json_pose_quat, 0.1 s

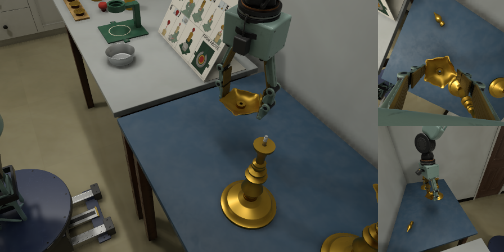R 467 762 189, 0 1 -100, 93 38 0, 107. Camera 970 332 730, -63 34 -70, 46 89 2
{"arm": {"position": [0.467, 0.762, 0.189], "rotation": [0.003, -0.559, -0.829, -0.002], "gripper": 0.107}}

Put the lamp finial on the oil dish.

{"arm": {"position": [0.506, 0.746, 0.227], "rotation": [-0.001, -0.559, -0.829, 0.000], "gripper": 0.097}}
